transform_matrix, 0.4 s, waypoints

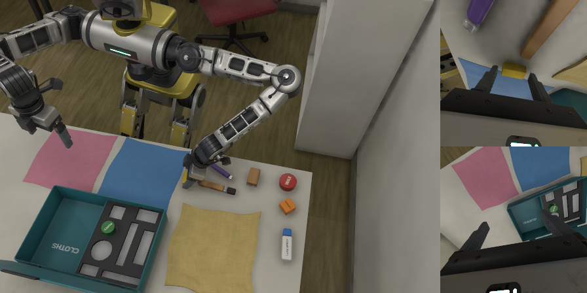R 458 -16 310, 0 0 -100, 0 100 0, 110. L 286 292 27, 12 -39 -91, 96 29 0, 64. Base. Camera 833 647 1132, -52 -22 -82, -39 92 0
right matrix: -1.000 0.000 0.000 0.458 0.000 1.000 0.000 -0.016 0.000 0.000 -1.000 0.310; gripper: 0.110
left matrix: -0.268 0.956 0.121 0.286 0.871 0.294 -0.392 0.292 -0.411 0.000 -0.912 0.027; gripper: 0.064
base: 0.000 0.000 0.000

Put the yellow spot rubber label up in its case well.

left matrix: -0.273 0.954 0.123 0.286 0.874 0.299 -0.383 0.292 -0.402 0.003 -0.916 0.024; gripper: 0.060
